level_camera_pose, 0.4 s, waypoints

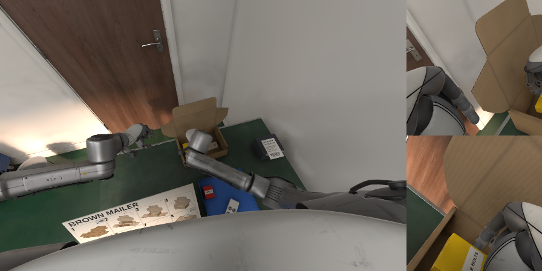R -59 736 405, 1 100 -1, -35 2 94, 30, tips 13 19 134, 17 81 135, 7 49 68, -11 46 60. L -236 624 365, 22 97 13, -22 17 -96, 14, tips 15 -29 135, 17 -72 136, 7 -47 80, -11 -44 71. Base. Head -9 57. Camera 831, 0 84 54, 100 0 0
R485684351501600499465502594030t500500500i500500500m500500500r500500500 L441656341522597513478517404014t500500500i500500500m500500500r500500500 B500500500 E500500

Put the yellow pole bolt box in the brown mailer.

R486687351500600499465501594015t502519496i501482496m500499500 Li501500500m500500501r500500499 E499500
